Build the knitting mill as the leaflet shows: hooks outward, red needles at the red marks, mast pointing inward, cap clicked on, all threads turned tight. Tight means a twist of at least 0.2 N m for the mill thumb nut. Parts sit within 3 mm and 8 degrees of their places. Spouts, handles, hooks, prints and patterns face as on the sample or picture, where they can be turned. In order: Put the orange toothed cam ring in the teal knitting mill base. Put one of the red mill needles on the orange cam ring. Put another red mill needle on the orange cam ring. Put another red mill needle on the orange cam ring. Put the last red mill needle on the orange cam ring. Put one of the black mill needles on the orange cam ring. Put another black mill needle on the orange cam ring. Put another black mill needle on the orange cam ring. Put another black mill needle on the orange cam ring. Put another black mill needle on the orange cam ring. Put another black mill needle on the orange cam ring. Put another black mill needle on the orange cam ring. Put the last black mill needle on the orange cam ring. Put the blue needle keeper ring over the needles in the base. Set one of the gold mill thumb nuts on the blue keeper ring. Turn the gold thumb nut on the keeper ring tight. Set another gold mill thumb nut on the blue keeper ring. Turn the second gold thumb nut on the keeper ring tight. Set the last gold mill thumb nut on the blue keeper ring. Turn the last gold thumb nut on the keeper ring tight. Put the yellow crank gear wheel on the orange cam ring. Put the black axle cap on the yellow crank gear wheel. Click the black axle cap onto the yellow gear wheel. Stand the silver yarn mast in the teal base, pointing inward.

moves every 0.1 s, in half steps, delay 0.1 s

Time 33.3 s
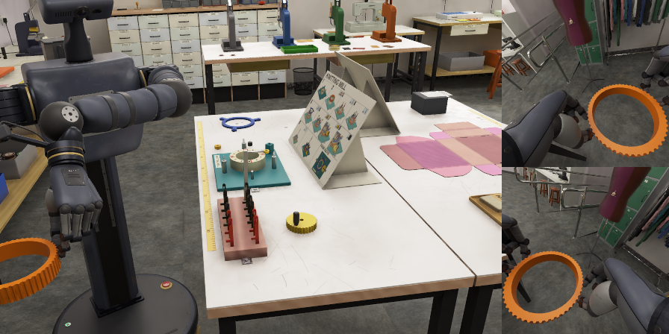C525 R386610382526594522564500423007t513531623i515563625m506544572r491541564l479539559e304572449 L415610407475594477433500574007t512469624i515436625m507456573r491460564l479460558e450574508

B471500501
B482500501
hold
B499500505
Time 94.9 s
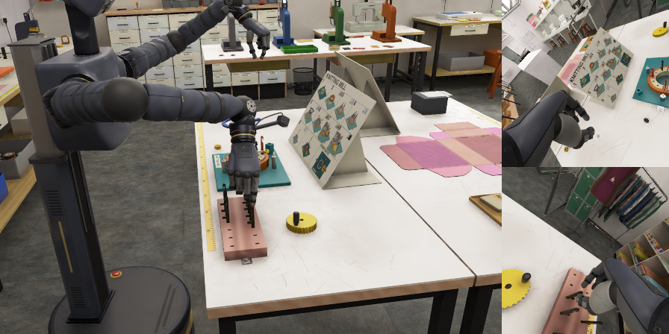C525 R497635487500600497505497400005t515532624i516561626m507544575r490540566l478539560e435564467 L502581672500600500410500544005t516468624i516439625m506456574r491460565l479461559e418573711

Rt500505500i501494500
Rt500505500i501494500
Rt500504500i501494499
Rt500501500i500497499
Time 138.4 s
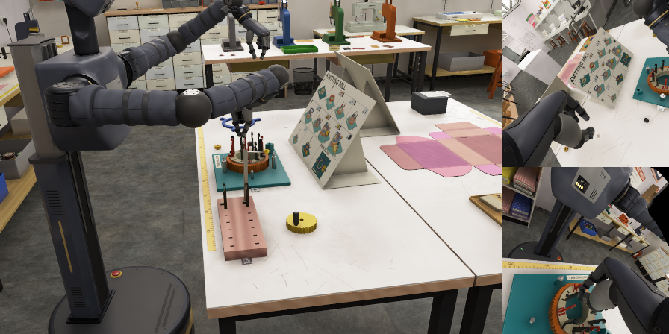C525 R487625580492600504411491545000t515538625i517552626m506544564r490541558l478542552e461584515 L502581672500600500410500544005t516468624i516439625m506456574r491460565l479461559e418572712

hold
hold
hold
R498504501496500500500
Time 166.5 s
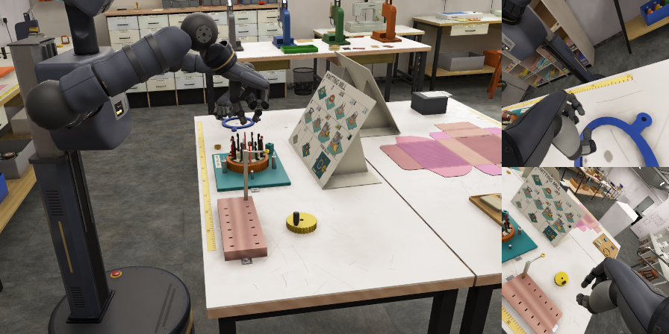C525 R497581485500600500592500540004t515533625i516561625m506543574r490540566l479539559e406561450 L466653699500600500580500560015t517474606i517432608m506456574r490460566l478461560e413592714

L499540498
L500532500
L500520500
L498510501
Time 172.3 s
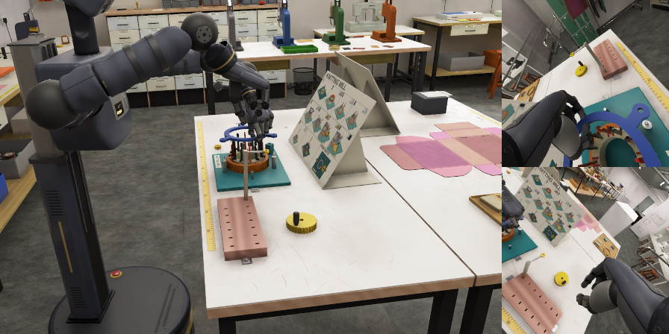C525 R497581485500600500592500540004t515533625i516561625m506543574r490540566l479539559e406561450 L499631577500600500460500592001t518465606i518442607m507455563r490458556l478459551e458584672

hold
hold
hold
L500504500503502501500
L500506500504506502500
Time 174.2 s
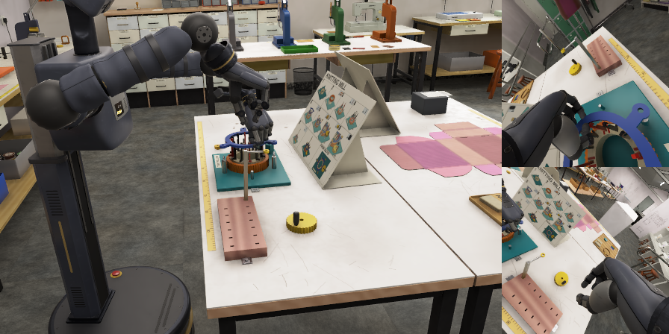C525 R497581485500600500592500540004t515533625i516561625m506543574r490540566l479539559e406561450 L498637577500600503466497594001t518465606i518442607m507455563r490458556l478459551e458587671

hold
hold
hold
L500510500
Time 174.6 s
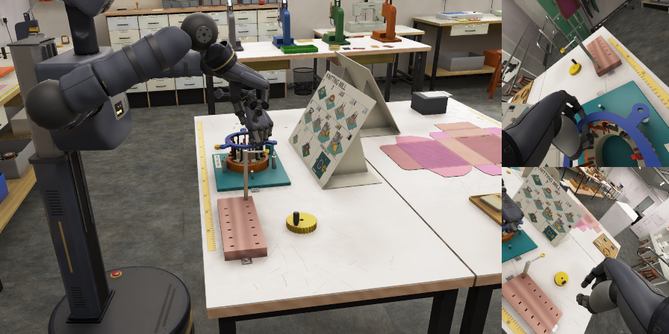C525 R497581485500600500592500540004t515533625i516561625m506543574r490540566l479539559e406561450 L498637577500600503466497594001t518465606i518442607m507455563r490458556l478459551e458587671

L500520500t499493497i501508496r500499500
L500526500
L500526500
L498516501
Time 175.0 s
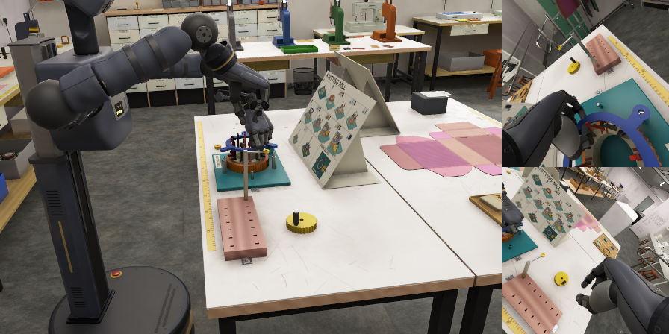C525 R497581485500600500592500540004t515533625i516561625m506543574r490540566l479539559e406561450 L498641577500600503466497594002t517466606i518442607m507455563r490457556l478459551e458589671

hold
hold
hold
hold
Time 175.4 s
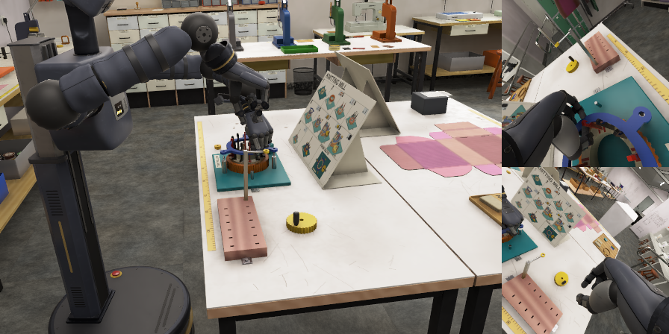C525 R497581485500600500592500540004t515533625i516561625m506543574r490540566l479539559e406561450 L498643577500600503466497594002t517466606i518443607m507455563r490457556l478459551e458591671

hold
hold
hold
hold
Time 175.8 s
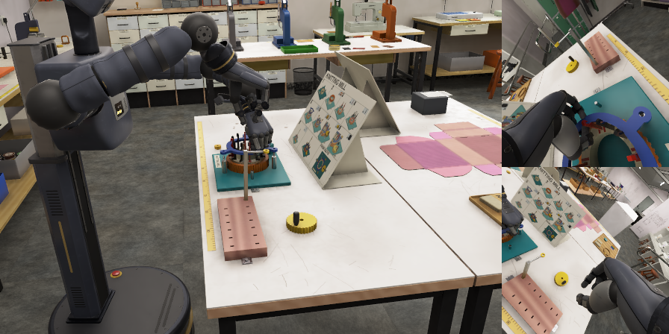C525 R497581485500600500592500540004t515533625i516561625m506543574r490540566l479539559e406561450 L498643577500600503466497594002t517466606i518443607m507455563r490457556l478459551e458591671

hold
L502500499499494498500
L502498499501488497500
L499498498
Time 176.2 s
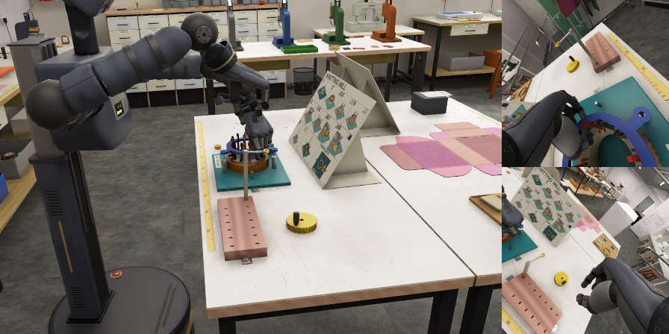C525 R497581485500600500592500540004t515533625i516561625m506543574r490540566l479539559e406561450 L498643577500600503464498593002t517466606i518443607m507455563r490457556l478459551e458591671

hold
hold
hold
hold
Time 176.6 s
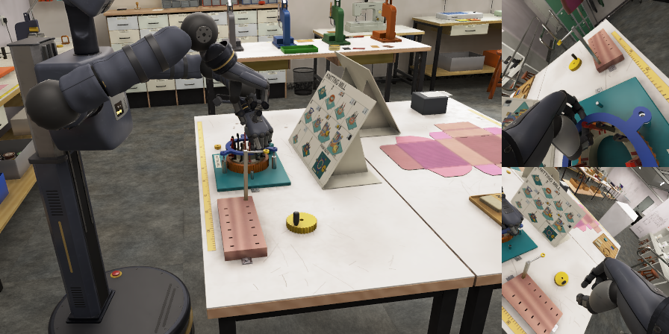C525 R497581485500600500592500540004t515533625i516561625m506543574r490540566l479539559e406561450 L498643577501600503461497592002t517466606i518443607m507455563r490457556l478459551e458590671

hold
hold
hold
hold
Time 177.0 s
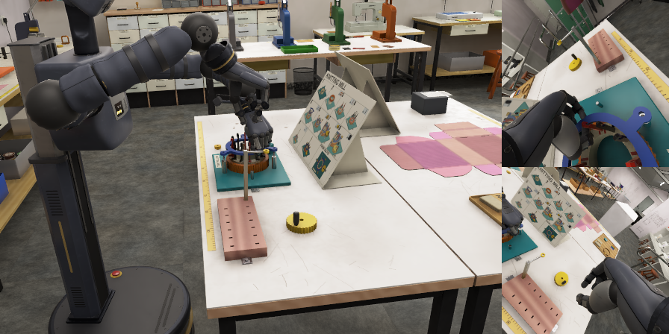C525 R497581485500600500592500540004t515533625i516561625m506543574r490540566l479539559e406561450 L498643577501600503461498592002t517466606i518443607m507455563r490457556l478459551e458590671

hold
hold
hold
L500504500499498498500
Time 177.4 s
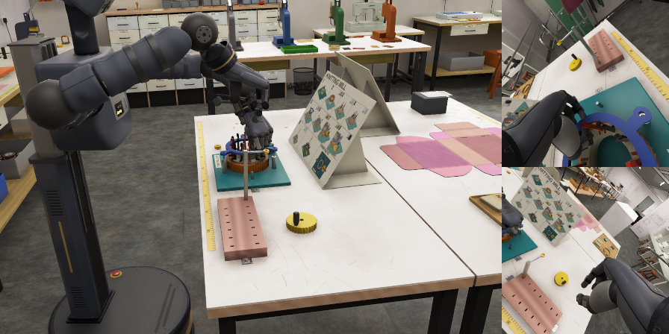C525 R497581485500600500592500540004t515533625i516561625m506543574r490540566l479539559e406561450 L498643577501600503461498592002t517466606i518443607m507455563r490457556l478459551e458590671

L499508503
L499510503
L498508501
L499508498
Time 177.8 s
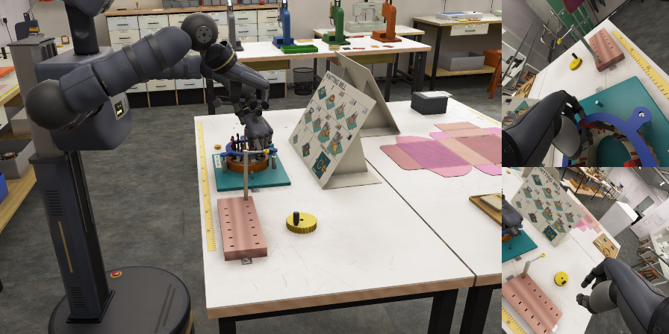C525 R497581485500600500592500540004t515533625i516561625m506543574r490540566l479539559e406561450 L499644577502600503460498592002t517466606i518443607m507455563r490457556l478459551e457591672

L500508500
hold
hold
hold
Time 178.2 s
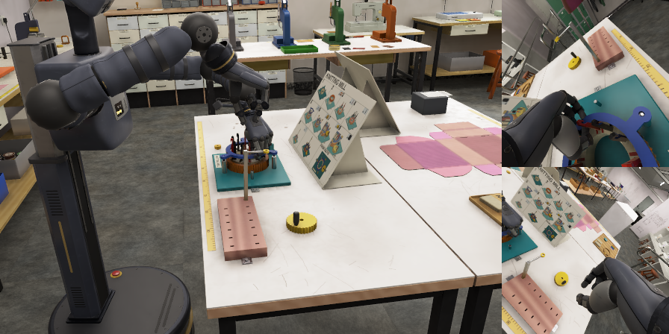C525 R497581485500600500592500540004t515533625i516561625m506543574r490540566l479539559e406561450 L498646577502600503460498592002t517466606i518443607m507455563r490457556l478459551e457592671

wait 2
L500504500
L500510500
L498514501
L498512501
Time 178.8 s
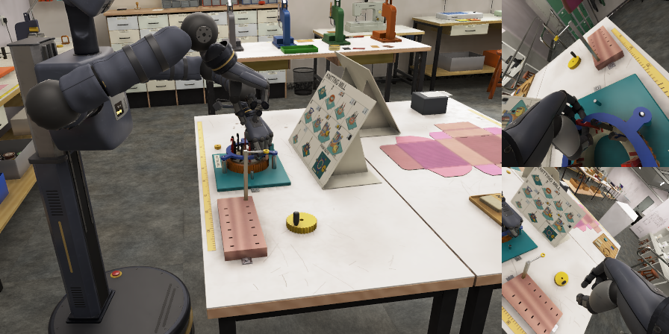C525 R497581485500600500592500540004t515533625i516561625m506543574r490540566l479539559e406561450 L499647577502600503460498592002t517466606i518443607m507455563r490457556l478459551e457592671

hold
L499502498
hold
hold
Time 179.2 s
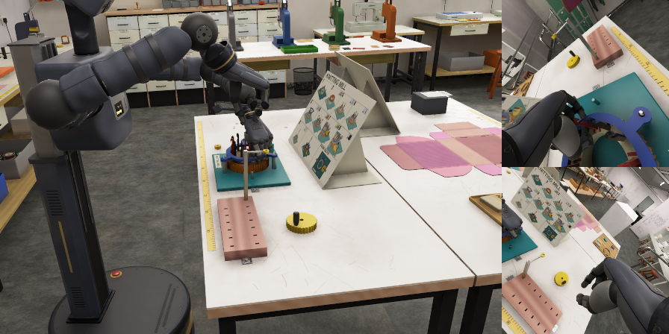C525 R497581485500600500592500540004t515533625i516561625m506543574r490540566l479539559e406561450 L498648577502600503460498592001t517466606i518443607m507455563r490457556l478459551e457593671

Lt501495498i501506497
Lt500498499i500502499
Lt500501500i500499500
Lt500502500i500498500
Lt500504500i500497500
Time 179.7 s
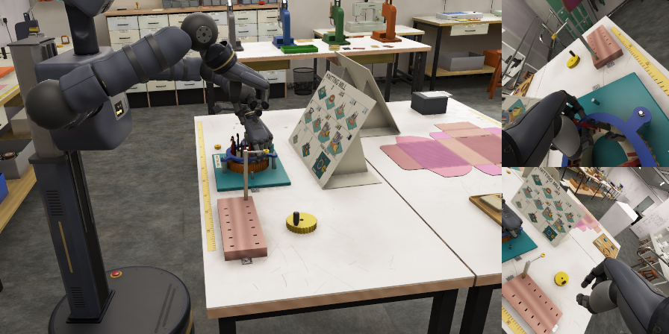C525 R497581485500600500592500540004t515533625i516561625m506543574r490540566l479539559e406561450 L498648577502600503460498592003t517466606i518442607m507455563r490457556l478459551e457593671

Lt500505500i500496500
Li499494500m500501505r500502503l500501501
Lm500501506r500503504l501502505
Lm500500506r500502506l500501504
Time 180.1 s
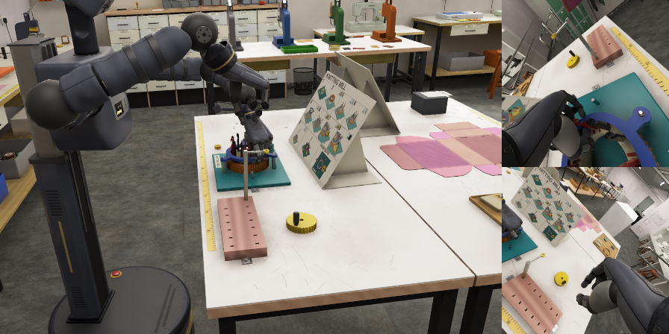C525 R497581485500600500592500540004t515533625i516561625m506543574r490540566l479539559e406561450 L498648577502600503460498592010t517472606i518436607m507456565r490458558l478459552e457593671

Lt501500500m500500506l500501503
Lm500500505l500500502
Lm500500504r500500502
L501496502r500500502l501500502
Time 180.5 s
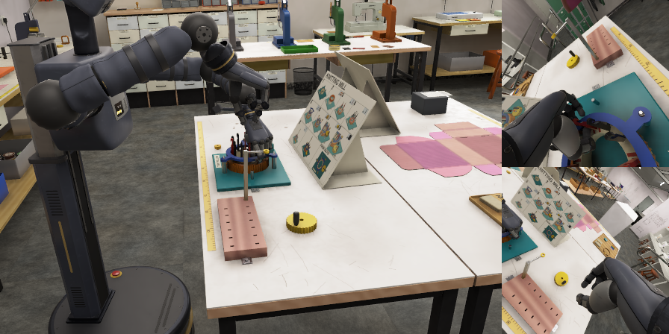C525 R497581485500600500592500540004t515533625i516561625m506543574r490540566l479539559e406561450 L498648577502600503460498592011t517472606i517434607m507456573r490460563l478461556e457593671

L501482502r500500502
L500462500r500500502l500500502e503476501
L499434498l500500502e504460500
L500414500r500500501
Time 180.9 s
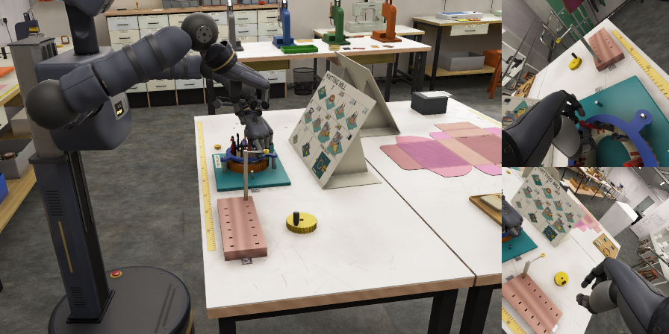C525 R497581485500600500592500540004t515533625i516561625m506543574r490540566l479539559e406561450 L498642577502600503460498592011t518472606i517434607m507456574r490460565l478461559e457591671

L498424501
L498450501
L500476500
hold
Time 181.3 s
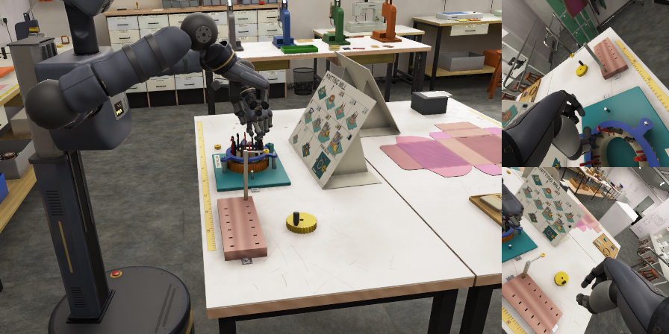C525 R497581485500600500592500540004t515533625i516561625m506543574r490540566l479539559e406561450 L498628577502600503460498592011t518472606i517434607m507456574r490460566l478461560e458583672

L500500500
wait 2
Lt500503504i500496506m499500504
Lt500513514i498484515m499496522
Lt501527518i502470517m498474543
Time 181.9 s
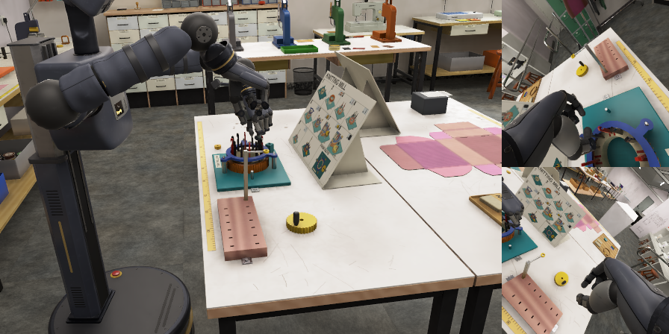C525 R497581485500600500592500540004t515533625i516561625m506543574r490540566l479539559e406561450 L498628577502600503460498592015t518474609i517431612m506457577r490460566l478461560e458583672

Lt501534512i505468509m499449544
Lt498526503i506480501m500449526
Lt497513498i505492498m503463506
Lt497505498m502483499
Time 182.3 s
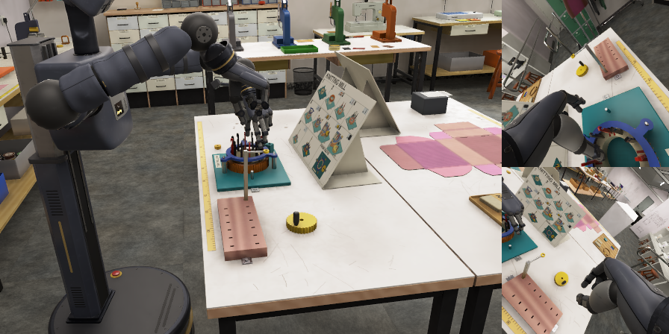C525 R497581485500600500592500540004t515533625i516561625m506543574r490540566l479539559e406561450 L498628577502600503460498592094t517510624i522396625m505405626r490460566l478461560e458583672

hold
hold
hold
hold
hold
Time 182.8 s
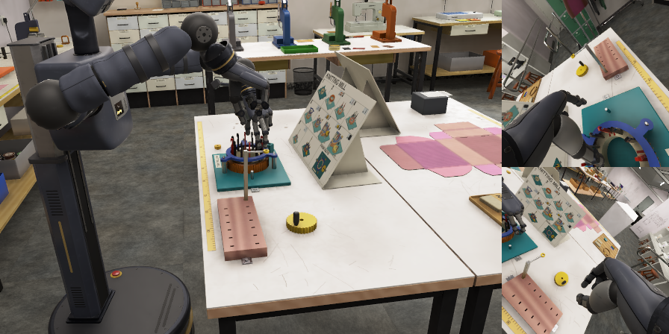C525 R497581485500600500592500540004t515533625i516561625m506543574r490540566l479539559e406561450 L498628577502600503460498592096t515512622i523399626m506394625r490460566l478461560e458583672

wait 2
L495488508500504500500t500489502i500501500m500505501
L490476521500512500500t500481502i500509500m500513501
L474474548500530500500m500512500
L456480573498546501500t500488500i501505498m500511499
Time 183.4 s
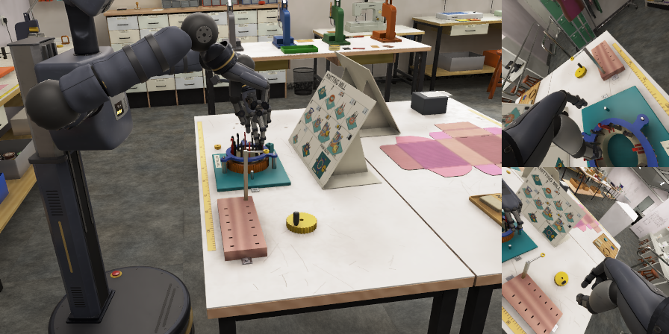C525 R497581484500600500592500540004t515533625i516561625m506543574r490540566l479539559e406561450 L497625580502600503466498594079t515499625i523406627m506403626r490460566l478461560e457582673

L443490593499558503500t500488500i501507499m500511500
L436496605499566503500t500487500i500510500m500512500e453516568
L434500609499568503500t500489500i500512500m500512500e449512566
L434502609499568503500t500497500i500511500m500512500e450514558
